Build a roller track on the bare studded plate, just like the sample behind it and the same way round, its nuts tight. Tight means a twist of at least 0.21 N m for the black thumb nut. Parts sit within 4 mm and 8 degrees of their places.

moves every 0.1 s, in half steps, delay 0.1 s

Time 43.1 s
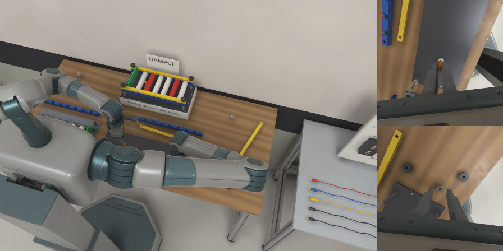C559 R488853404500600500511500401035e549754354 L417842435500600500510500401011e344780478

R498538499 L495538497
L498532499
R499504497 L498528499
L496526498
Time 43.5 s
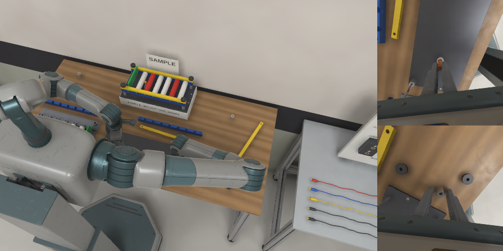C559 R488861404500600500510500400035e548758355 L416848435500600500511500401011e342784476

L496520498
hold
hold
hold
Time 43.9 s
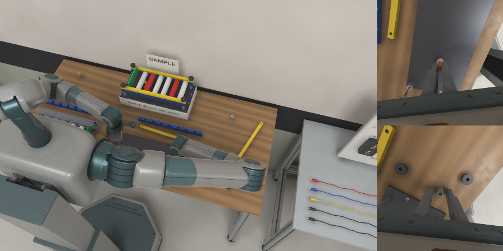C559 R488861404500600500510500400035e548758355 L415852434500600500511500401011e341786475

L498498499
hold
L498498499500500500515
hold
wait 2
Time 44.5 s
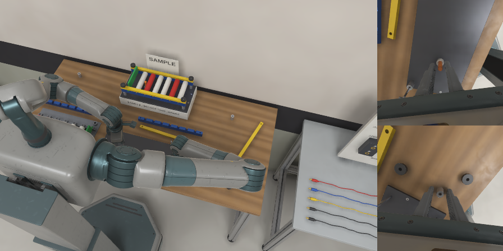C559 R488861404500600500510500400035e548758355 L416852435500600500511500401026e341785475

L498498499
hold
R498498499500500500465
hold
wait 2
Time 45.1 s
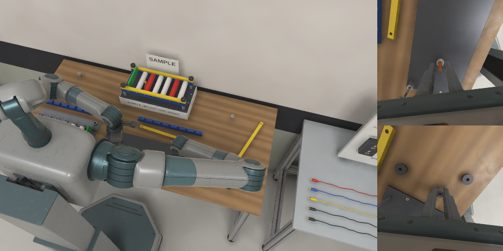C559 R488861404499600500510500400017e548758355 L416852435500600500511500401026e341785475

R497486501 L498488499
R496466503 L498470499
R490442515e506476514 L491444500
R483422534 L479422502
R470414559 L457414509
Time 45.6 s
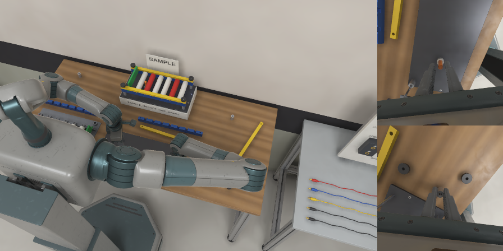C559 R488857404499600500510500400017e549756355 L416848435500600500510500401026e341784476

R461416576 L431422521
R457420588 L411436524
R455422592 L403448527
R457426592 L415466521
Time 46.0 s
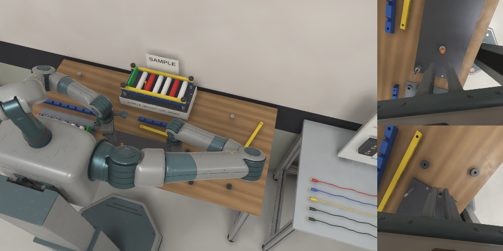C559 R483843416499600500510500400017e548754366 L406835437501600500511500401026e333777481

R459432589 L439492514
R464454574 L465510507
R474490550
R484514526 L493506501502500501500
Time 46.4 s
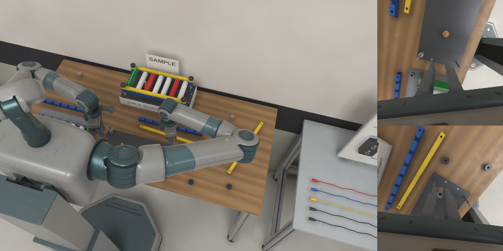C559 R476831432500600500510500400017e545753382 L395831441501600500510500401026e321773482

hold
R497508501
hold
hold
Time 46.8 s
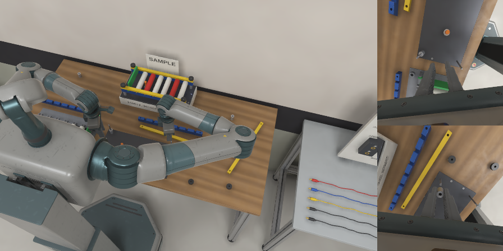C559 R475833435499600500510500400017e543755386 L394832441500600500510500401026e320774482

R498498499
R503502499
R509508500
R512514499
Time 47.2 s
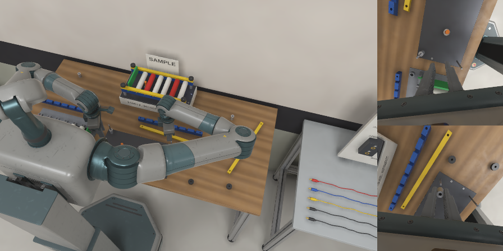C559 R475834435499600500510500400017e543755385 L394832441500600500510500401026e320774482

R509520500
R503520499
R498522499
R496528498
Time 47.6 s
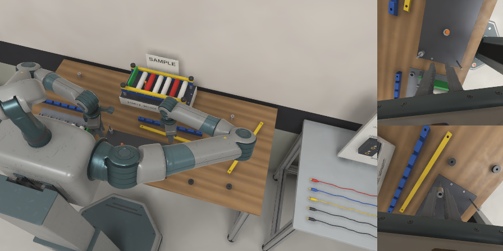C559 R477837435499600500510500400017e543756384 L394832441500600500510500401026e320774482

R496542498
R498562499
R498582499e487534504
R498588499
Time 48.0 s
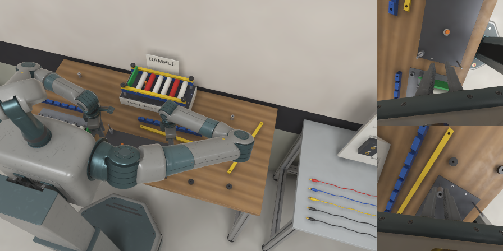C559 R477846435499600499510500400017e542759384 L394832441500600500510500401026e320774482

R498576499
R498552499
R499526497
hold
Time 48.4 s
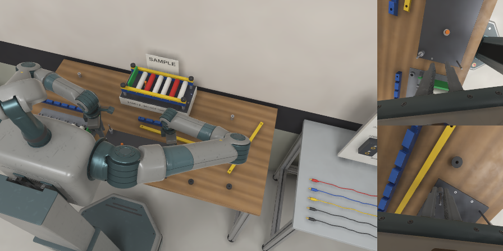C559 R477858435499600500510500400017e540765384 L394832441500600500510500401026e320774482

R498500499
hold
R498498499
R498498499501500498515
hold
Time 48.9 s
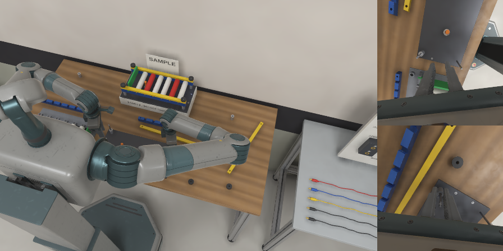C559 R477859435499600500510500400017e540766384 L394832441500600500510500401026e320774482

hold
hold
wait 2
R498484499 L493500510
R496464498 L483502532
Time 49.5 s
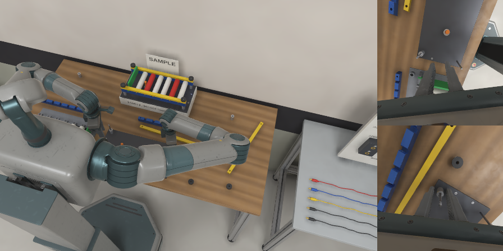C559 R477859435500600500510500400032e539766384 L394832441500600500510500401026e320774482

R504432502 L468506562
R512406506 L453508591
R535402520 L443510610500500500503
R562416537500502500500 L438510621
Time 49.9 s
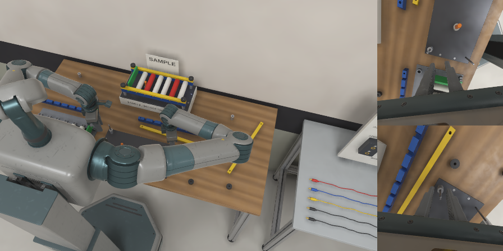C559 R478848436500600501510501400032e541761384 L389834452500600500510500401026e312770482

R591448551500504500500 L436510624
R608476560499506502500 L437512627e419460487
R614496563 L437512627e432462488
R615504566500506500500 L438512625e443466489
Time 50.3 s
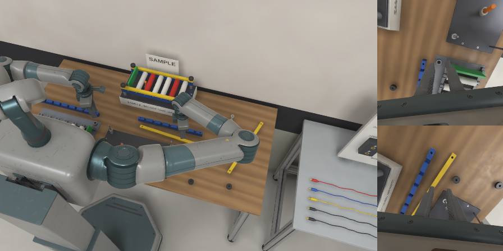C559 R493839445499600500507500400032e545753380 L379836474500600500510500401029e296764480

R615506566501506498500 L438510625
R615506566501506498500 L436510624
R615506564501506498500 L436510624503500499503
R615506564e492494529 L438510625
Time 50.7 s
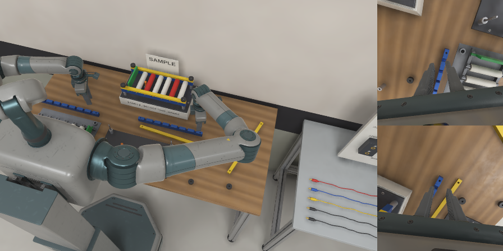C559 R513841456499600500504500400032e546751380 L368838496500600500510500401029e287758478

R615506564501506498503 L438510625
R615506566 L438510625
R615506566502506496500 L436512624
R615506566 L438512625500500500500
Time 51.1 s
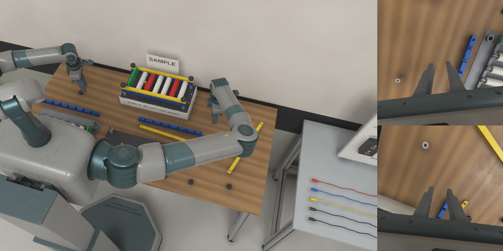C559 R533842467499600499501499400035e544750385 L358840518500600500510500401032e284756478

R611510564502506496500 L438512625
R607516559 L438510625
R585526548501504498500 L439514622504500502503e556496527
R556536531 L441516618e567502528
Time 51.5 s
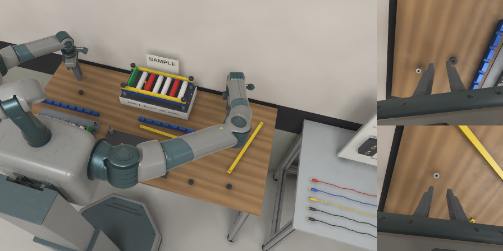C559 R553844478499600499498499400035e539752395 L348843540500600499510498401032e288756480

R527536514 L452526597e572510526
R510524503 L468538562
L483538529
L494526508
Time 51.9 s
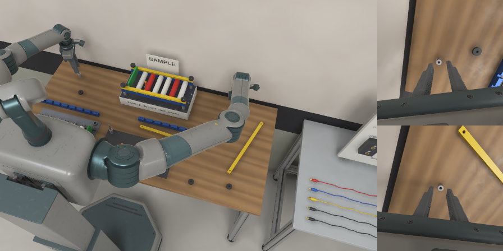C559 R558850481500600500498500400035e534756403 L340848556500600499510499401035e298757484

hold
hold
hold
hold
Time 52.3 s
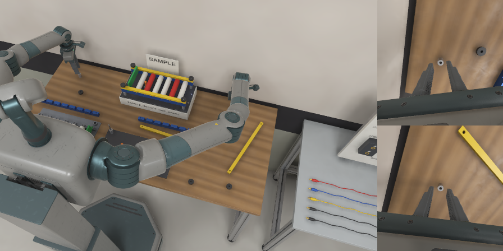C559 R558850481500600500498500400035e534756402 L340850556500600500510500401035e300759484

hold
R497498496
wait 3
R500520496 L500520496
R500542496502502501500 L503542495499500497500
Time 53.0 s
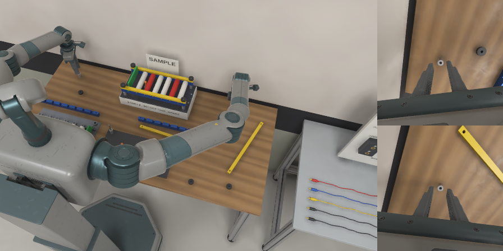C559 R558850481500600500498500400035e534756402 L340850556499600500510500401035e300759484

R497558496 L503560495
R498556499 L501556498
R498536499 L499538497
R499518497
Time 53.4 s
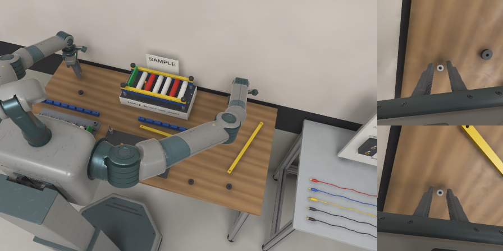C559 R558859481499600500497500400035e532761404 L340859556501600499510499401035e304763483

L499502497502500501500
L499496497
hold
R499498497500500500465 L501498498500500500465
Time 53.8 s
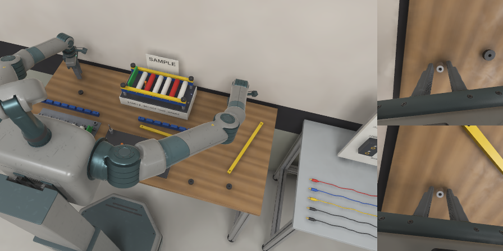C559 R558861480500600500497500400035e531763405 L340861556500600500510500401035e305765483

hold
R496496498 L499498497
hold
R497494496 L497494496
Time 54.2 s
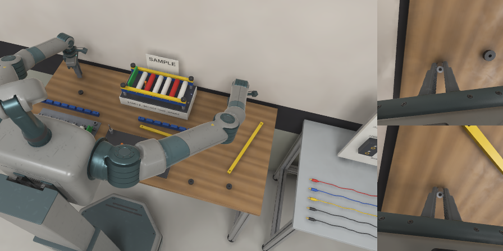C559 R558861481500600500497500400017e531763405 L340861556500600500510500401017e305765483

R499482497 L499482497
R499470497e504480505 L499470497
R498460499e506478501 L499472497
R497460496e508476502
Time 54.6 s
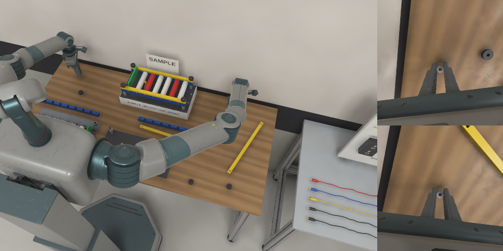C559 R558858480500600500497500400017e532761404 L340858556500600500510500401017e304764483

R497472496e501492503
Re496496507 L499498497
R498494499
hold
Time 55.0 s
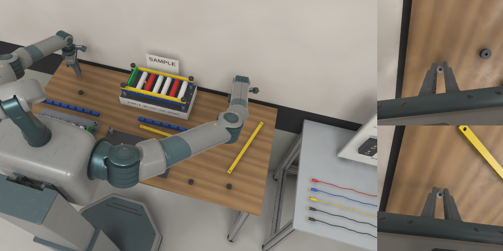C559 R558854480500600500497500400017e534758403 L340857556500600500510500401017e303763483

hold
hold
B497494500
B492483500
B485469501
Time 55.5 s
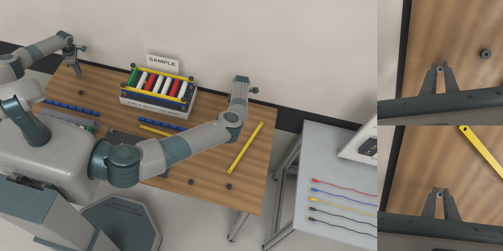C559 R559854480500600500497500400017e534758402 L341857556500600500510500401017e304763483

B480458500
B475449500
B473444500
B471441500
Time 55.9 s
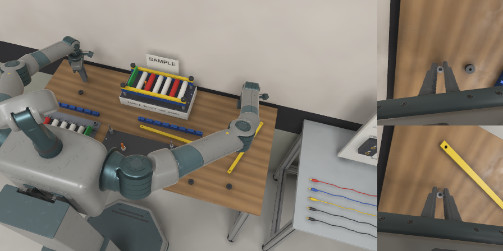C559 R572854468500600500497500400017e547758390 L353857544500600500510500401017e316762471

B472442500
B473445500
B477452500
B481461500
